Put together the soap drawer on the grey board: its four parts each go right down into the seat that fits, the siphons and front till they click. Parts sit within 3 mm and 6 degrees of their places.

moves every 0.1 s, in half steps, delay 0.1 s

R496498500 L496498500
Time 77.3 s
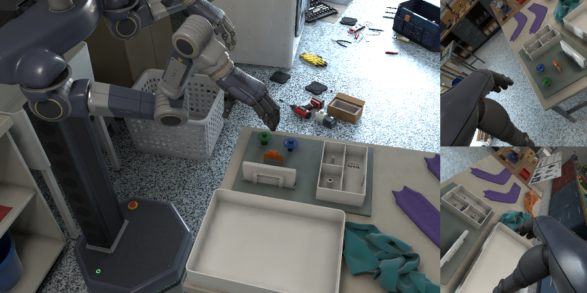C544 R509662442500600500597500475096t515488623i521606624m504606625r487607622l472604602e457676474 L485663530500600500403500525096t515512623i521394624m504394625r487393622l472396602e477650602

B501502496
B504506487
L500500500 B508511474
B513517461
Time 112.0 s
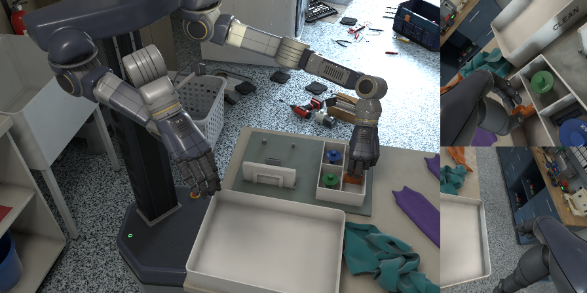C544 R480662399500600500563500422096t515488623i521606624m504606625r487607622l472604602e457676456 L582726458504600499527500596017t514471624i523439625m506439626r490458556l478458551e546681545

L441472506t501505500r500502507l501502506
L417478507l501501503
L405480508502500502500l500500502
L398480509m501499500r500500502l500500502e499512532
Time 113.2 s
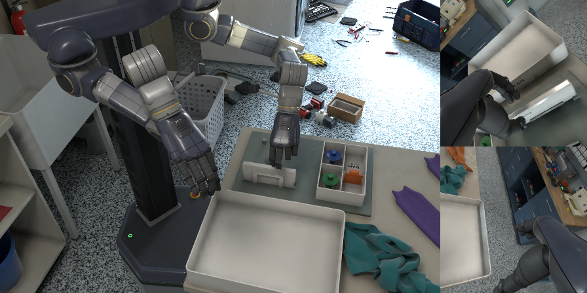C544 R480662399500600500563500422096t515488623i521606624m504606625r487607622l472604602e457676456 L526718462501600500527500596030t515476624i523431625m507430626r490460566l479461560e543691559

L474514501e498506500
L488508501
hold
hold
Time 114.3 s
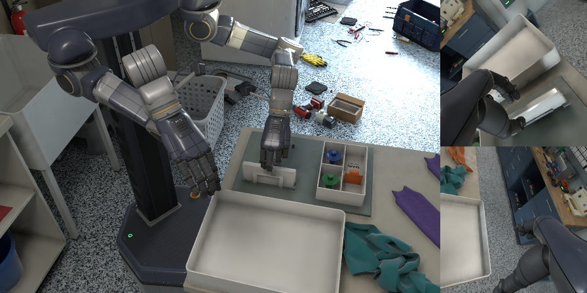C544 R480662399500600500563500422096t515488623i521606624m504606625r487607622l472604602e457676456 L523720462501600500527500596030t515476624i523431625m507430626r490460566l479461560e543692560

hold
L496514502t500495500i500504500m500506500
L496528502
L498532502t500495500i500505500m500506500
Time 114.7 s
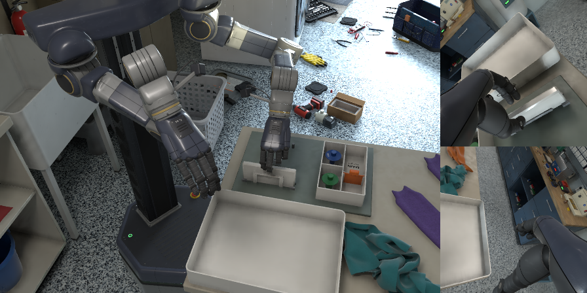C544 R480662399500600500563500422096t515488623i521606624m504606625r487607622l472604602e457676456 L523722463501600500527500596025t515474624i523433625m507433626r490460566l479461560e543693560

L498528500500500500500t500496500i500505500m500506500
L498520502t500496500i500505500m500506500
L498508502t500496500i500505500m500506499
L498502500t500496500i500505500m500506499
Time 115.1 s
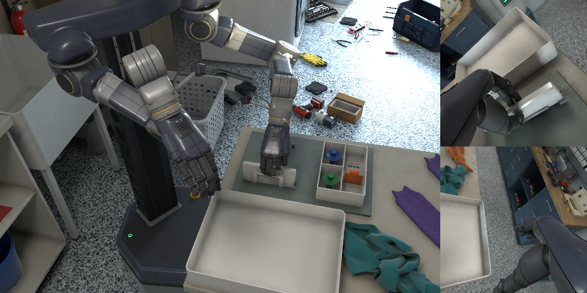C544 R480662399500600500563500422096t515488623i521606624m504606625r487607622l472604602e457676456 L523727463500600500527500596013t515468624i523440625m507441626r490460566l479461560e541696561

Lt500501500i500505500m500501500
Li500505500
L498500502t501491498i500502499m499504498l500500499
Lt502482495i499505498m499508497r500500497l500500497
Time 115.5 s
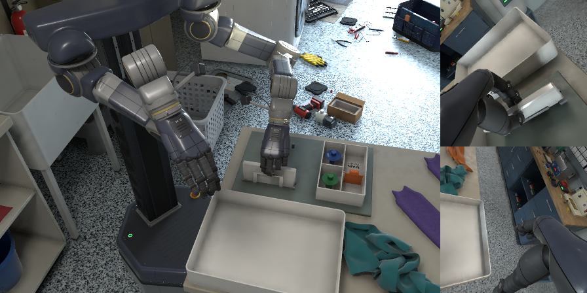C544 R480662399500600500563500422096t515488623i521606624m504606625r487607622l472604602e457676456 L523727462500600500527500596011t515469625i524443626m507443626r490460566l479461560e541696561

Lt502476492i498507496m499510495l501500497
Lt502479492i498509496r500500497
Li498510496m499511495r500500497l501499497
Lt502480493
L498490502r500500497l500500498
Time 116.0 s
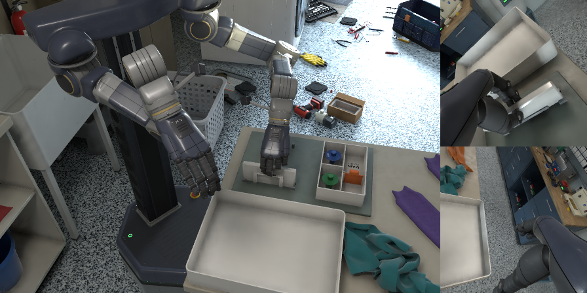C544 R480662399500600500563500422096t515488623i521606624m504606625r487607622l472604602e457676456 L523728462500600500527500596009t515466624i524443625m506443626r490460562l479461556e541697561

L498480502r500500497l500500498
L498466500
L500454502
L515448510r500499498l500499498e516468500
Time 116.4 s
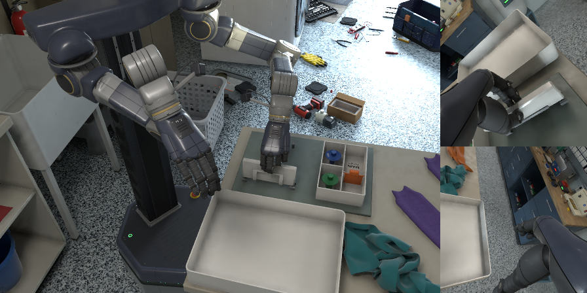C544 R480662399500600500563500422096t515488623i521606624m504606625r487607622l472604602e457676456 L523723463500600500527500596009t515467624i524443625m506443626r491460559l479460553e542694560

L536446520e515466512
L561454533e510474523
L578464543r499499499l500499499e505484531
L588472546e505484533
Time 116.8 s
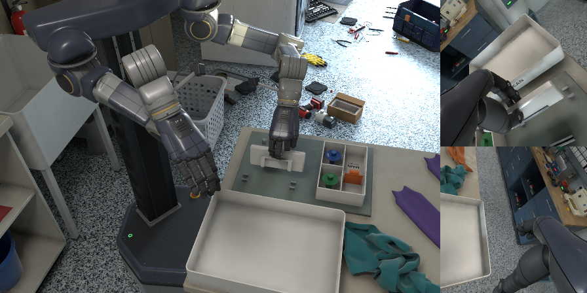C544 R480662399500600500563500422096t515488623i521606624m504606625r487607622l472604602e457676456 L533712468501600500527500596009t515467624i524443625m506443626r491459557l479459551e545688565

L590478546e503484528
L589482548r500498499e501486524
L589488548e502486518
L590492546e503486512
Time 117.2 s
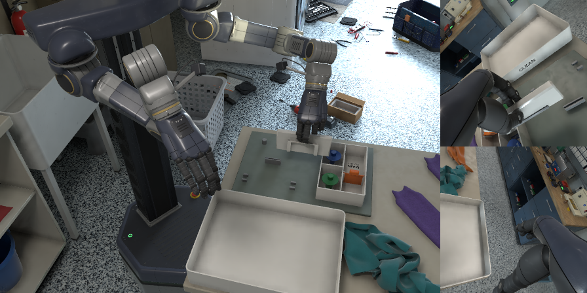C544 R480662399500600500563500422096t515488623i521606624m504606625r487607622l472604602e457676456 L553708478500600500527500596009t515467624i524443625m506443626r490457556l478458551e545685572

L590496546e505484507
L589500548e506484503
L588506546e506484497
L572514538e507486493
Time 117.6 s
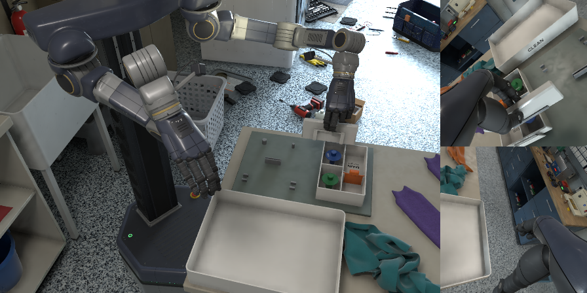C544 R480662399500600500563500422096t515488623i521606624m504606625r487607622l472604602e457676456 L574708488500600500527500596009t515467624i524443625m506443626r490457556l478458551e546682573

L553520530
L532520520
L513518509
L502510502
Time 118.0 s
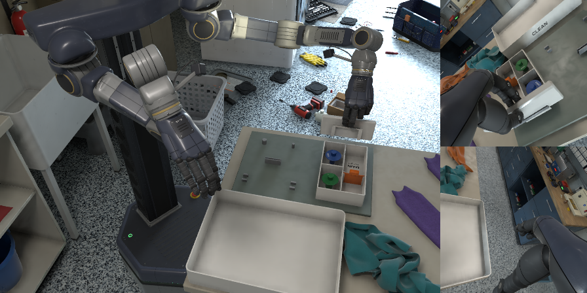C544 R480662399500600500563500422096t515488623i521606624m504606625r487607622l472604602e457676456 L585712494500600500527500596009t515467624i524443625m506443626r490457556l478458551e546682573

L498502500
hold
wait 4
L496496500
hold
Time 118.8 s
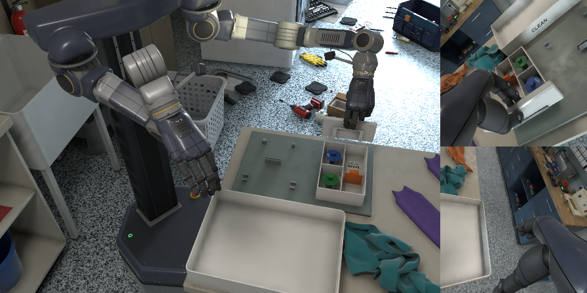C544 R480662399500600500563500422096t515488623i521606624m504606625r487607622l472604602e457676456 L585713493500600500527500596009t515467624i524443625m506443626r490457556l478458551e546682573

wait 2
L496500500500502500500
L494504499500504498500
L494508497500504496500
L494510499
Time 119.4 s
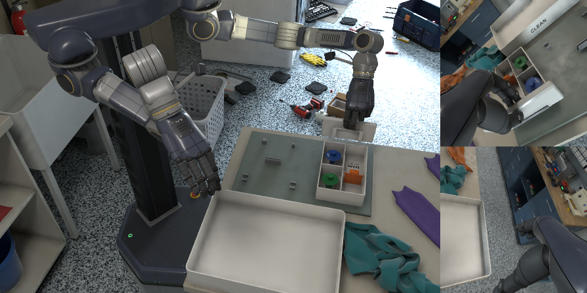C544 R480662399500600500563500422096t515488623i521606624m504606625r487607622l472604602e457676456 L585714493501600500528500596009t515467624i524443625m506443626r490457556l478458551e546683572

L496508500
L496504498
L496502496
L495502493
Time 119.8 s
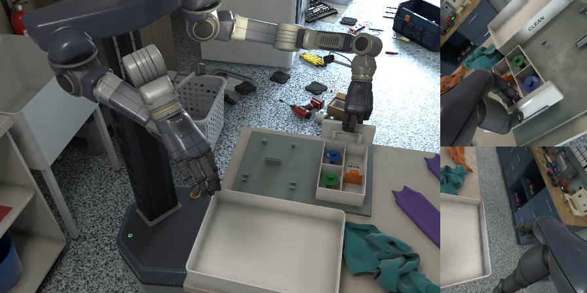C544 R480662399500600500563500422096t515488623i521606624m504606625r487607622l472604602e457676456 L585716493502600500529499596009t515467624i524443625m506443626r490457556l478458551e545684572

L495502493t501480493m500512494
L496502496
L496502500
L496506500
